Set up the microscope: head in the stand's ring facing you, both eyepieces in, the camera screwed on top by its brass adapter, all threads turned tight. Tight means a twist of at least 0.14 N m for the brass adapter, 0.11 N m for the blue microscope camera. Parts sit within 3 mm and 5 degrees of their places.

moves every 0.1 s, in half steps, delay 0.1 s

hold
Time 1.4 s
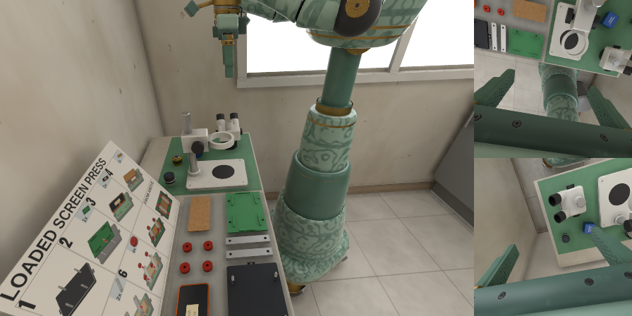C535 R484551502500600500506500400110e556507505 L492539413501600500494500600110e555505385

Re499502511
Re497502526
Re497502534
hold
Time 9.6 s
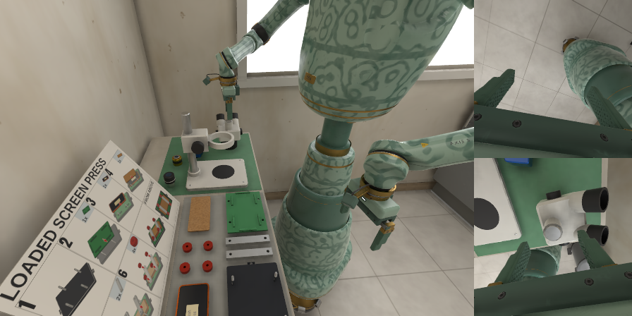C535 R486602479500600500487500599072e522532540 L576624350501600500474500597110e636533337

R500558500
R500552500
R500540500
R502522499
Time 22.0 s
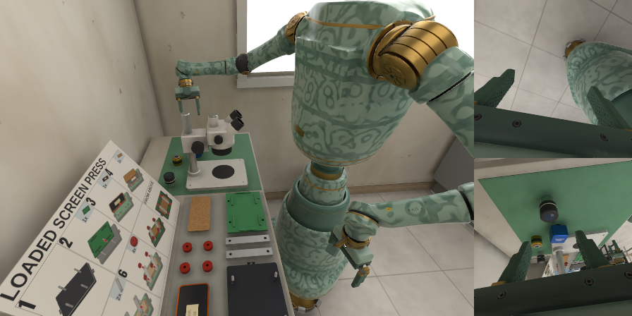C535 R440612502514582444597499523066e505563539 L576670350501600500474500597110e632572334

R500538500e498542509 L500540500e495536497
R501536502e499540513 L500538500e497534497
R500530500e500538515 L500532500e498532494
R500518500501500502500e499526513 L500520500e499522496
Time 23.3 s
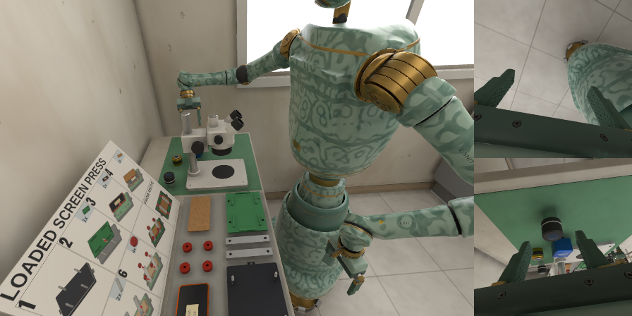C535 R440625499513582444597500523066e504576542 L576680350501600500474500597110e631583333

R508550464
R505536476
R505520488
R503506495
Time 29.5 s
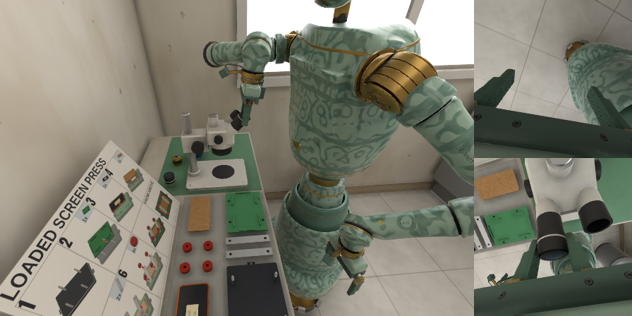C535 R501583424483599499492500600038e475542487 L576680350501600500474500597110e631583333

hold
hold
hold
R502494501
R507468502
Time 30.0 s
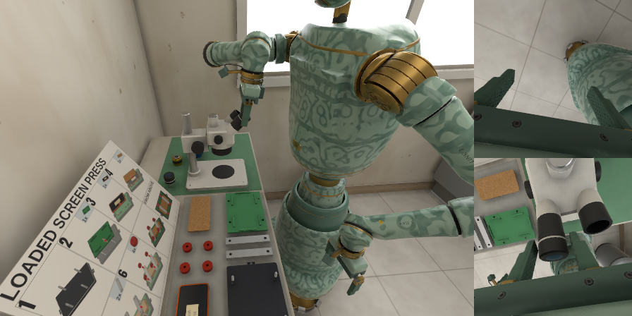C535 R500582424483599499492500600049e475542487 L576680350501600500474500597110e631583333

R507436504
R495414524501506496500
R472412548501514489500e505432561
R438448566499528482500e504482593
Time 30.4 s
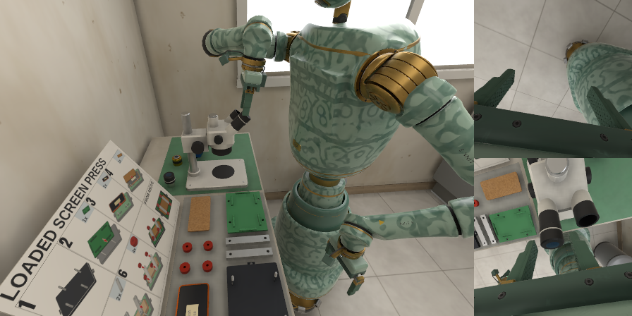C535 R501571426484599499494500600049e475530489 L576680350501600500474500597110e631583333

R411494574499540473500
R394530566497546470500
R389548555496548470500
R390560538492548473500
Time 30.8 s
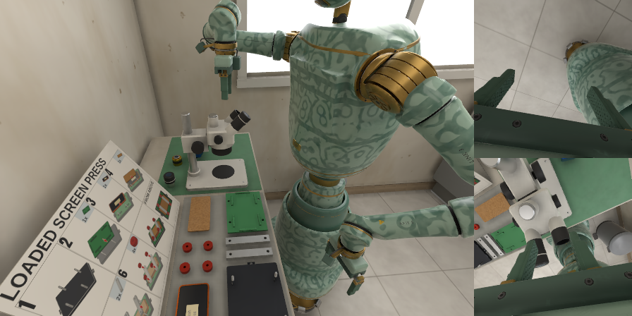C535 R484567440501600499520501598049e476532509 L576680350501600500474500597110e631583333

R389566526490550474500
R389572511486550475500e507574502
R391578498485548475500
R396584480481548476500
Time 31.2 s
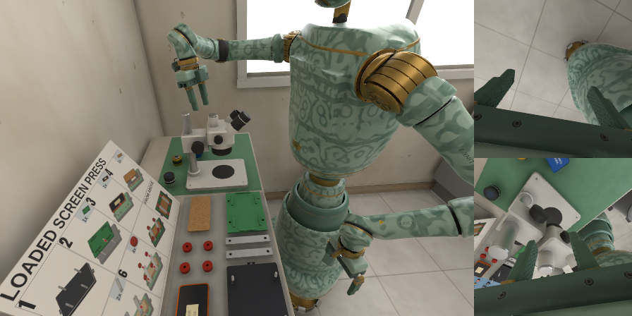C535 R458582445522597485556500583049e478550514 L576680350501600500474500597110e631583333

R399588469479550479500
R408592454479550483500
R415598443477548486500
R434600432478542490500
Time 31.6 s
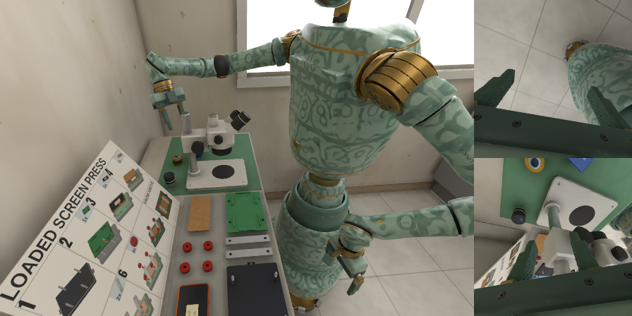C535 R439597439528590465579499561049e478559505 L576680350501600500474500597110e631583333

R456602427481536493500
R481590435489524497500
R498568451
R505540474
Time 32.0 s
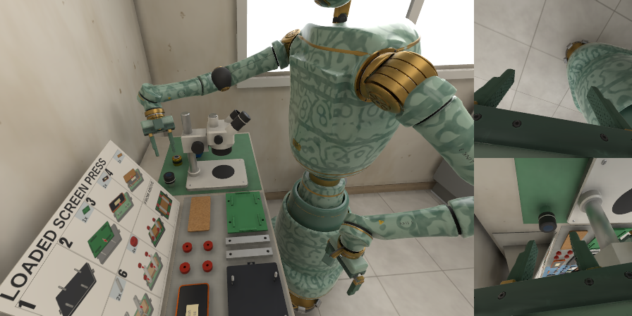C535 R430617425524582448591499541049e480566488 L576680350501600500474500597110e631583333

hold
hold
R500500500
hold
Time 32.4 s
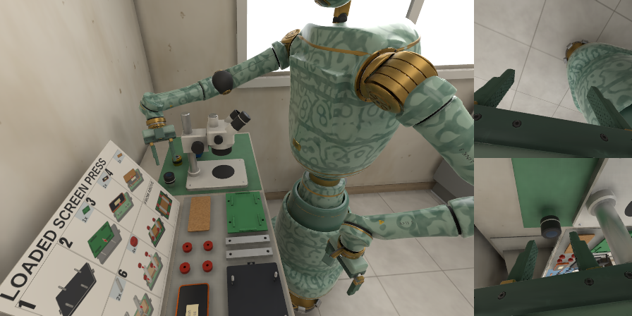C535 R430622422523582448592500540049e481568484 L576680350501600500474500597110e631583333

hold
R502514485499500498517
R504530472
R509540466
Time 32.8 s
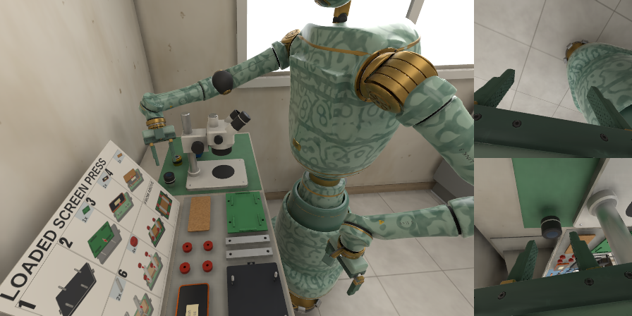C535 R430624420523582447592499540066e482566479 L576680350501600500474500597110e631583334

R510542468e511492445
R512538476e512480434
R508524485e509482452
Re505490482
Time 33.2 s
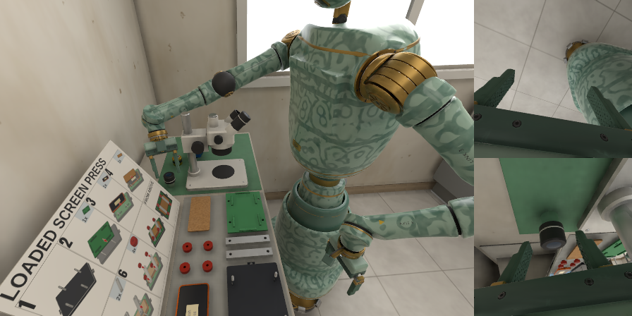C535 R432631414523582447592499540066e483565469 L576680350501600500474500597110e631583333

hold
hold
hold
R502498499500500500460
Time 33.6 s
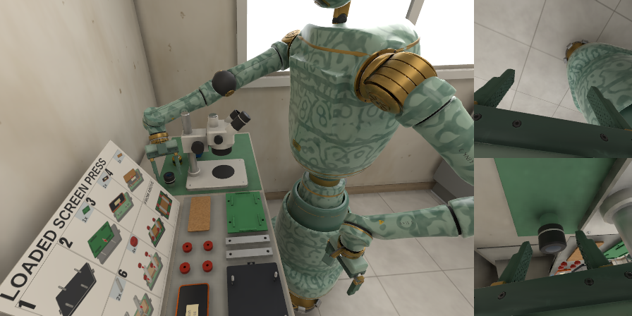C535 R432632414523582447592500540066e484563467 L576680350501600500474500597110e631583333

R502498499498500501460
R500498500498500501460e501500502
R500500500500500500490
R501500502500500500490
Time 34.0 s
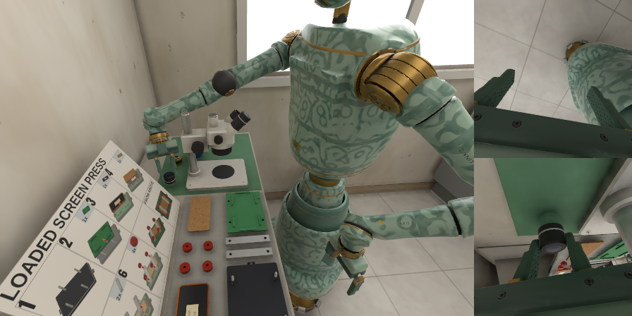C535 R432632414523581447592500540037e484563466 L576680350501600500474500597110e631583333

R498486501500500500490e495518533
R500466500e491530563
R504454501
R505438503501496502500
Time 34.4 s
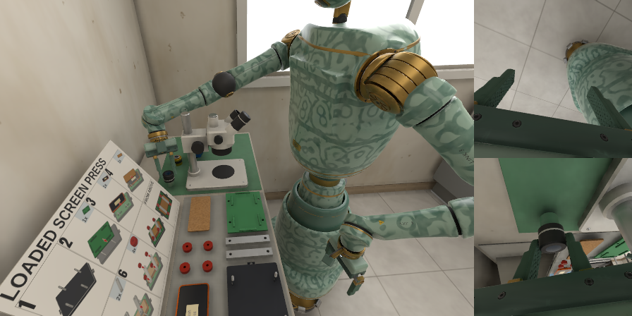C535 R432629413523582447592500540037e483567473 L576680350501600500474500597110e631583333

R508408500505490503500
R515380500510480505500
R525368499517470508500
R536368496520462511500
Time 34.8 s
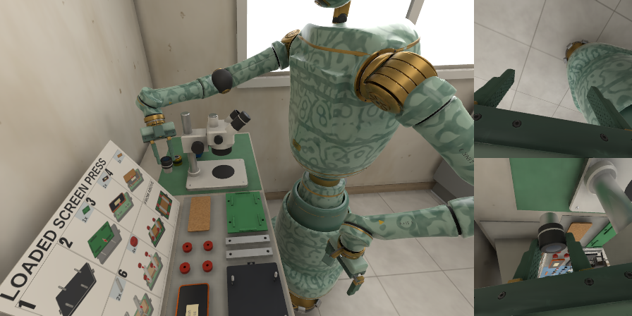C535 R435608414525585454587501548037e479561482 L576680350501600500474500597110e631583333

R548370492521458515500
R560374493520456517500
R571382494520456517500
R582390497518458520500
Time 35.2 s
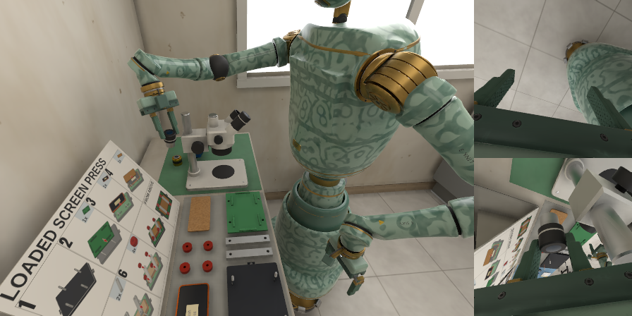C535 R444585412525593472572501569037e477551481 L576680350501600500474500597110e631583333

R594402502516458520500
R603412510514458521500
R610424520512458521500
R617436531511456524500
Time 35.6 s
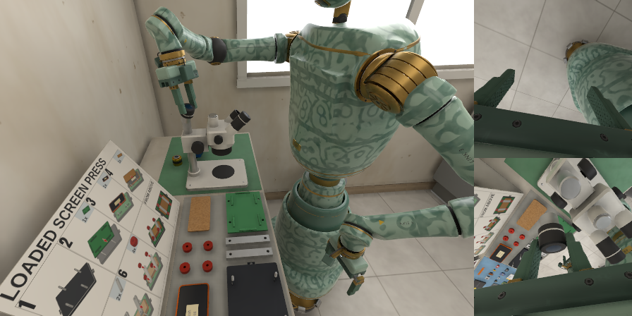C535 R463565413516598490548501587037e475537483 L576680350501600500474500597110e631583333

R619452545511456524500e507420540
R617466558509458522500
R610486570507458523500
R601508577504460522500
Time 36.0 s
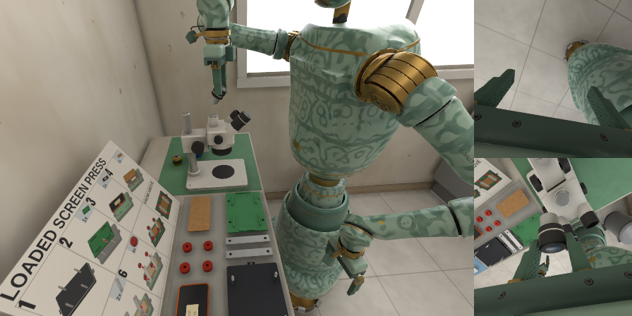C535 R487555422498600499519501598037e476521491 L576680350501600500474500597110e631583333

R585540579502466520500
R566564570500474515500e495534533
R538572545500486508500e492550515
R514560519501494502500e493550504
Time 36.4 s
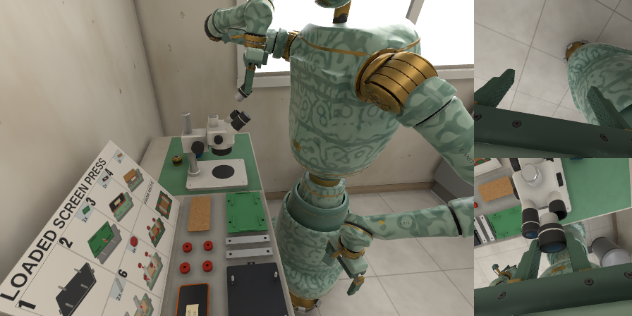C535 R505563438484599498495501600037e477522500 L576680350501600500474500597110e631583333

R503532503
R502510499
hold
hold
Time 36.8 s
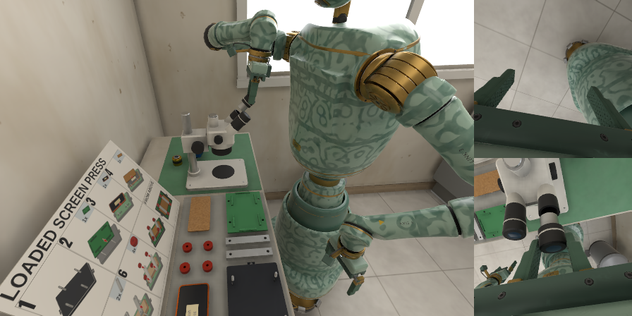C535 R507571441483599498492501600037e475529500 L576680350501600500474500597110e631583333

R500500500501500502500
R500504500
R500506500501502502500
R496508501
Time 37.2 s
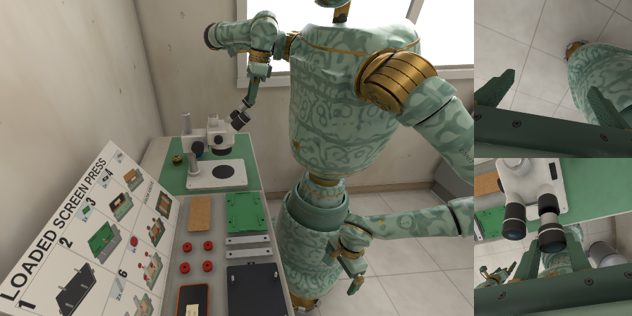C535 R507572441482598498492500600037e475529500 L576680350501600500474500597110e631583333

R494508502
R492506500
R492506500
R494506500
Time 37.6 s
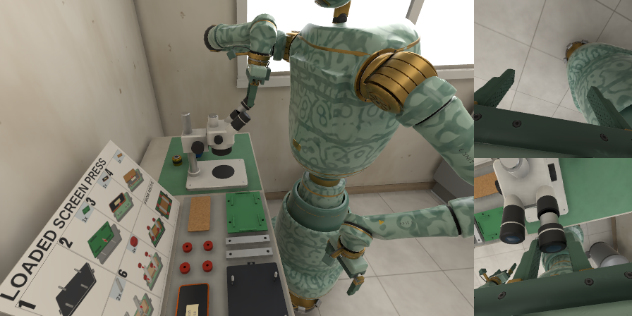C535 R505573441482598499493500600037e475531501 L576680350501600500474500597110e631583333

R494506500
R494506500
R500498500
hold
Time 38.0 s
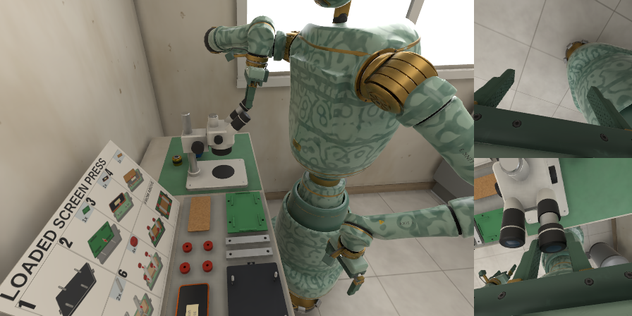C535 R505574441482598499493500600037e475532501 L576680350501600500474500597110e631583333

hold
hold
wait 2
R506492500
R513488501
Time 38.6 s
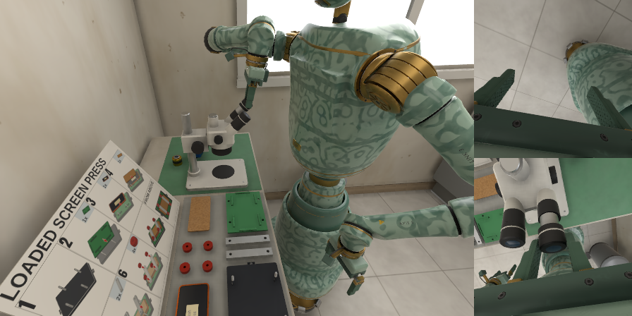C535 R504574440482598499493500600037e475532501 L576680350501600500474500597110e631583333

R511490501
hold
hold
hold
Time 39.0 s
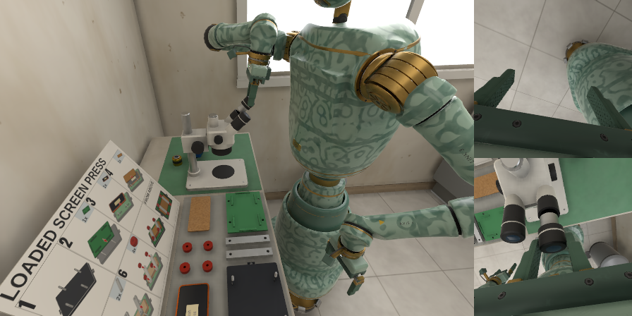C535 R506573441482598499493500600037e475530500 L576680350501600500474500597110e631583333

R500500500502500499500
R498504501503500497500
R496508501501500496500
R494508502
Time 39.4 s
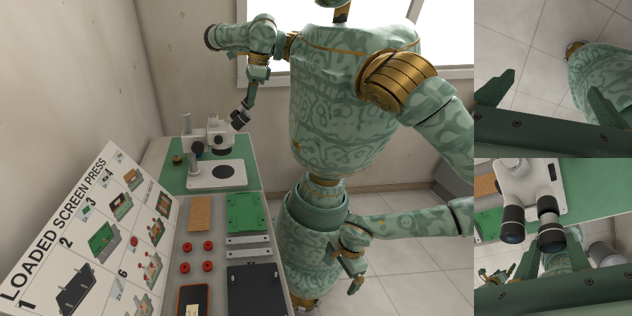C535 R506574441483599500493499600037e475531501 L576680350501600500474500597110e631583333

R494506500
R494506500
R494506500
R492506500
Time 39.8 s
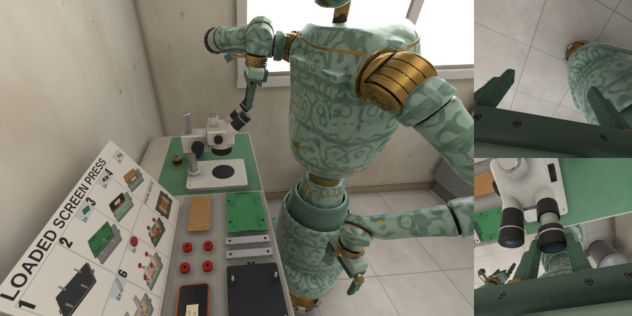C535 R505575441484599499493499600037e475533501 L576680350501600500474500597110e631583333

R492506500
R492506500
R492506500
R492506500
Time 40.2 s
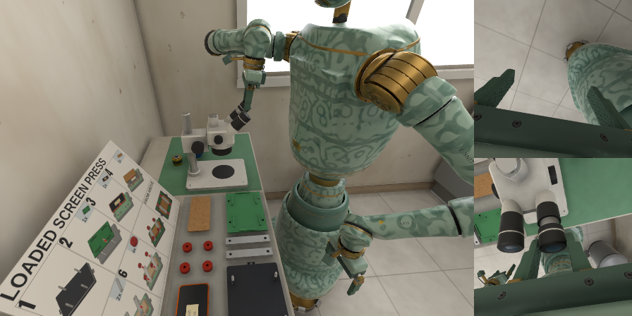C535 R503577440484599499493500600037e475535503 L576680350501600500474500597110e631583333

R492504500
R494504500
R494504500
R492506500
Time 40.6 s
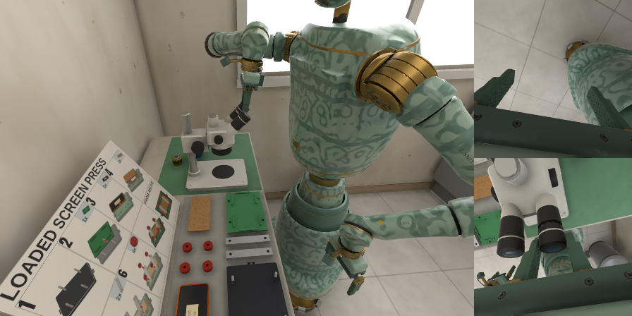C535 R502578440484599499493499600037e475536503 L576680350501600500474500597110e631583333

R494504500
hold
R500498500
hold
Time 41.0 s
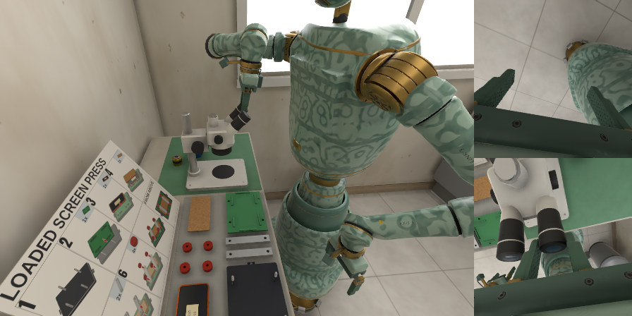C535 R501579440484599499493499600037e475538503 L576680350501600500474500597110e631583333

hold
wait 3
R500498500500500500512
hold
hold
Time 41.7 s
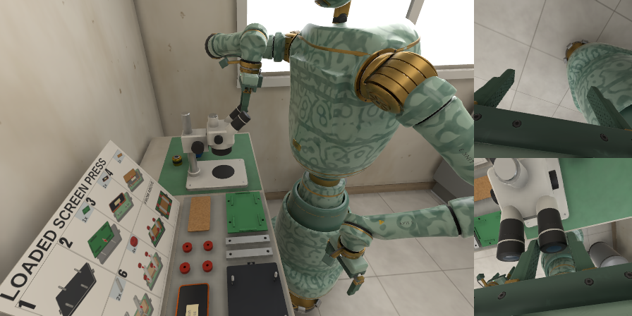C535 R501579440484599499493499600050e475538503 L576680350501600500474500597110e631583333

hold
R502490501
R506462500
R497442503
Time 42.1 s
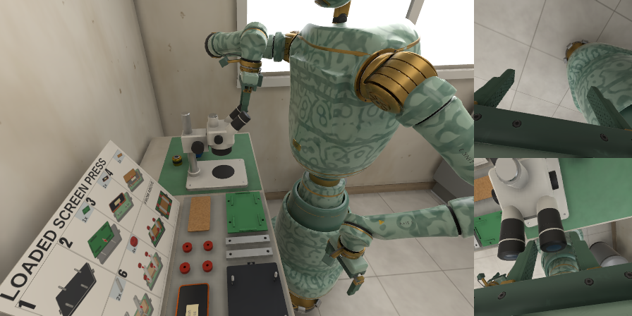C535 R501576440484599499493500600049e475534503 L576680350501600500474500597110e631583333

R459444508502496499500
R414466512501488498500
R386498516501480496500e507540552
R378526519500474494500
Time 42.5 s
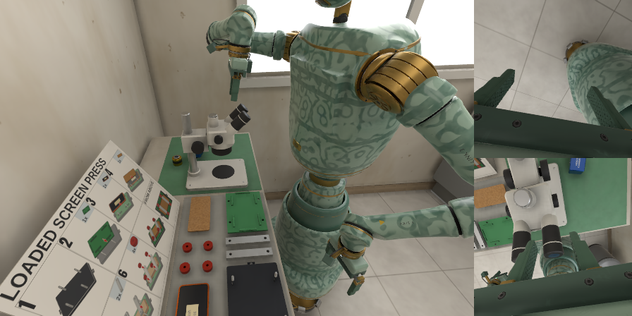C535 R489568442486599499487499599049e476531508 L576680350501600500474500597110e631583333

R376546519502470493500e508574527
R378556519503468495500e508574514
R382566517501470498500e508578500
R390574515501470498500e508584485
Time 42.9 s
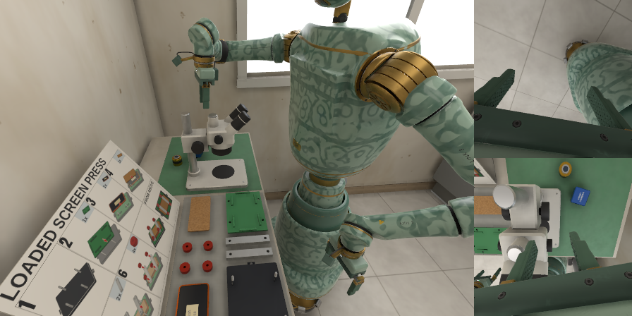C535 R464577445492600498466500594049e478545515 L576680350501600500474500597110e631583333

R394584516503470495500e510588470
R406592515503470497500
R415604514503470497500
R429614512505470496500
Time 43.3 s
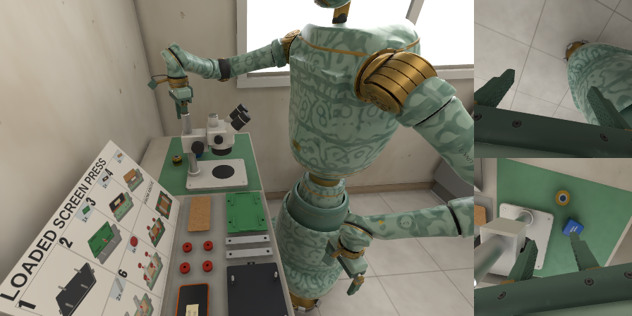C535 R440598449498600498444501583049e481566506 L576680350501600500474500597110e631583333

R447622511505474496500
R466618506504480499500
R482600503501488502500
R494572502501494504500
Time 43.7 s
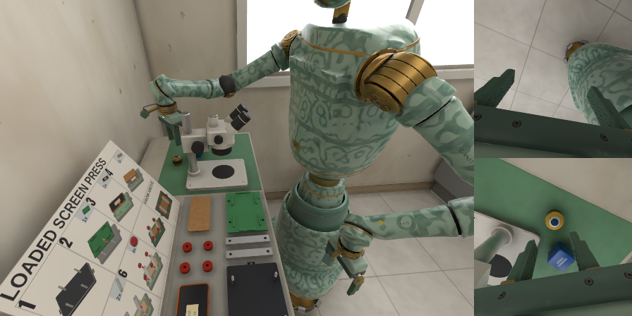C535 R432619450502600500433501574049e484576498 L576680350501600500474500597110e631583333

R500538500
hold
hold
hold
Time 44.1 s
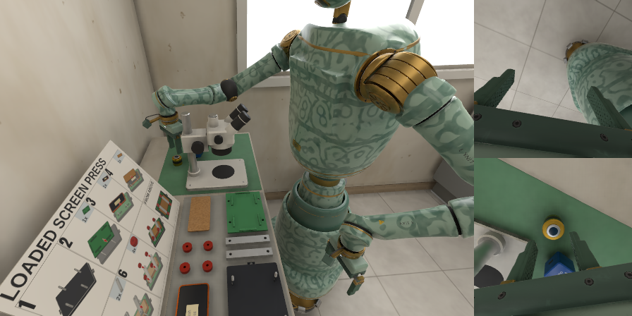C535 R431626450500600501432500573049e487580496 L576680350501600500474500597110e631583333

R498518501498500501516
R498538501
R498556499498500501500
R499560498
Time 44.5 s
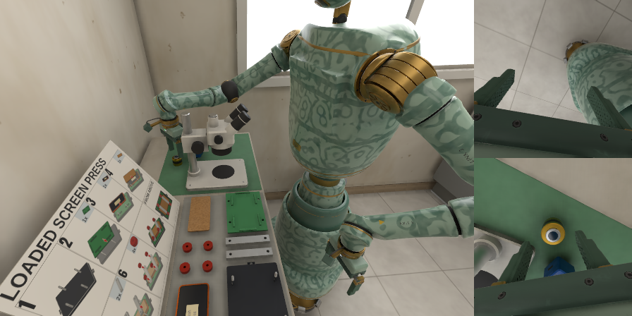C535 R431633450500600500432500573065e488582495 L576680350501600500474500597110e631583333

R500556500
R500540500
R502522499
hold
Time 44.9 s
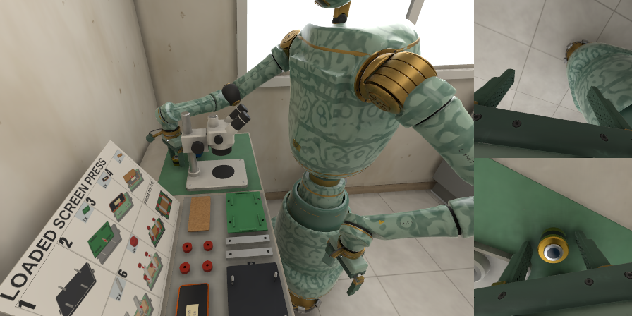C535 R431642450500600500432500573065e489584493 L576680350501600500474500597110e631583333

hold
hold
R501500502500500500460
R501500502500500500460
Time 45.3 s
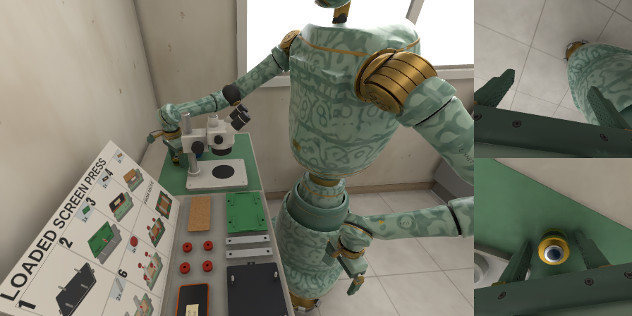C535 R431642450500600500432500573065e489584494 L576680350501600500474500597110e631583333

R500500500500500500460
R500498500500500500490
R500494500500500500490
R500466500500500500490
R505432503500494500500
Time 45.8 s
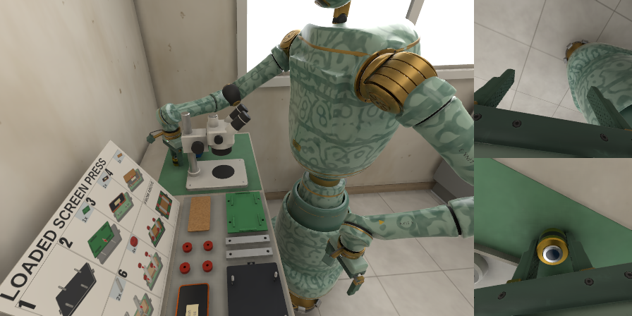C535 R431642450500600500432500573039e489584494 L576680350501600500474500597110e631583333

R519402509500470500500
R534384517500446500500
R552376522500424500500
R564382521501410498500
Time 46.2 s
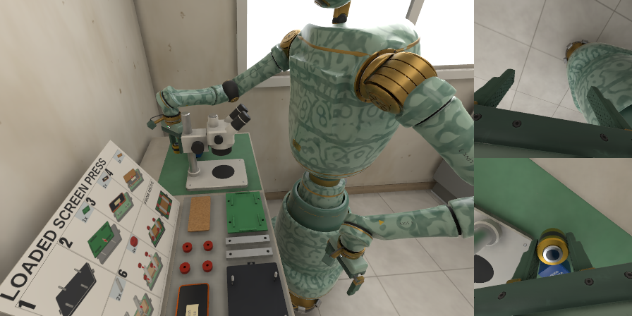C535 R436620452499600499415499552039e488580505 L576680350501600500474500597110e631583333

R575388514501404498500
R578388504501404498500
R583390491501402498500
R583394476501402498500e471410515
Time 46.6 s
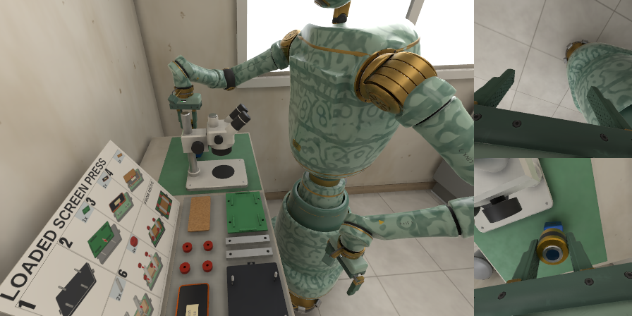C535 R452597455499600499401499486039e483567515 L576680350501600500474500597110e631583333

R581398458501402498500e469412488
R577404442502406499500e468416461
R567418422502412499500e468428434
R557436409501420498500e475450414
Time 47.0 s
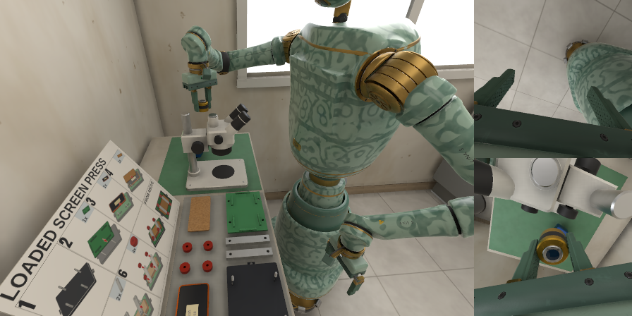C535 R468577445499600500433499426039e477550508 L576680350501600500474500597110e631583333

R537476420499448498500e489490418
R520512448498478501500e499522446
R510518476498492501500
R502506493
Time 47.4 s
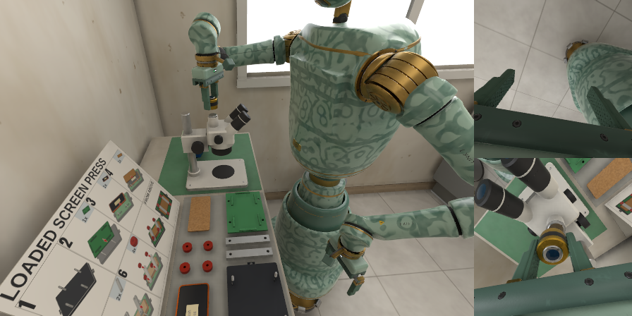C535 R475573431500600500459500409039e476549497 L576680350501600500474500597110e631583333

hold
hold
R500500500500502500500
R500504500502510499500
